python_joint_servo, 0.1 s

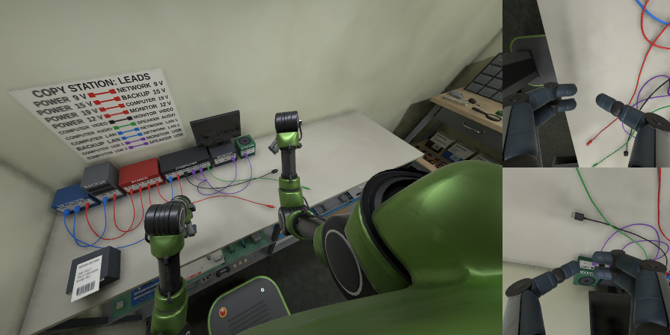R joints 16 24 117 -21 -102 -135, 583 -380 1046, 27 12 -96, -39 92 0, 16, tips 0 -17 130, 12 16 130, -12 16 130. L joints -27 1 140 -11 -99 -169, 415 73 987, 4 -2 -100, 98 -17 4, 24, tips 0 21 130, 12 -20 130, -12 -20 131. Torso joints 600. Base. Head -24 50. Camera 102 -32 1601, 59 -26 -77, -41 -91 0
right.servo_j([0.282, 0.423, 2.050, -0.374, -1.789, -2.352])
right.gripper.move(0.016)
right.move_thumb(0.000, -0.017, 0.130)
right.move_index(0.012, 0.016, 0.130)
right.move_middle(-0.012, 0.016, 0.130)
left.servo_j([-0.474, 0.009, 2.446, -0.195, -1.733, -2.942])
left.gripper.move(0.024)
left.move_thumb(0.000, 0.021, 0.130)
left.move_index(0.012, -0.020, 0.130)
left.move_middle(-0.012, -0.020, 0.131)
torso.move(0.600)
base.move(0.000, 0.000, 0.000)
head.move(-0.420, 0.874)

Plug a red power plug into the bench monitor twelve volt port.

right.servo_j([0.281, 0.423, 2.050, -0.375, -1.789, -2.352])
right.move_index(0.012, 0.017, 0.130)
right.move_middle(-0.012, 0.015, 0.130)
left.servo_j([-0.473, 0.009, 2.446, -0.194, -1.732, -2.943])
left.gripper.move(0.025)
left.move_thumb(0.000, 0.022, 0.129)
base.move(-0.004, -0.058, 0.000)
